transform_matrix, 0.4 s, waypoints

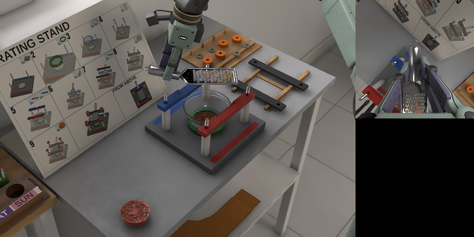R 612 308 164, 12 24 -96, 86 -50 -2, 21. Base. Camera -204 772 882, 63 -38 -68, -51 -86 0
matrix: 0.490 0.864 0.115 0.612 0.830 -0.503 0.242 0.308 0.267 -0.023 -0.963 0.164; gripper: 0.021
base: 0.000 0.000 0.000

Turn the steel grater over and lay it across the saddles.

matrix: 0.832 0.512 0.214 0.628 0.490 -0.859 0.150 0.286 0.261 -0.020 -0.965 0.149; gripper: 0.012
